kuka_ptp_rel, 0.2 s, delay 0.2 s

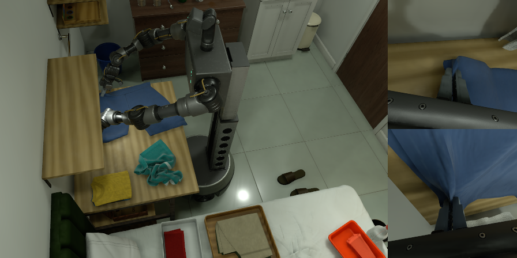R joints 52 32 -71 60 -37 -17 84, 677 -282 800, 48 22 -85, -22 97 12, 4. L joints 65 -3 -103 30 -27 -16 106, 747 52 818, 59 -13 -80, -23 -97 -1, 4. Torso joints 837. Base. Camera 330 1163 2429, -12 -55 -82, -99 14 5

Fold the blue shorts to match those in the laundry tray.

R: PTP_REL {A1 0.32, A2 0.77, A3 -1.10, A4 0.04, A5 0.42, A6 3.95, A7 -4.86}
R: GRIP(1.6)
L: PTP_REL {A1 0.87, A2 4.22, A3 -1.04, A4 10.28, A5 0.61, A6 -5.40, A7 1.37}
L: GRIP(0.7)
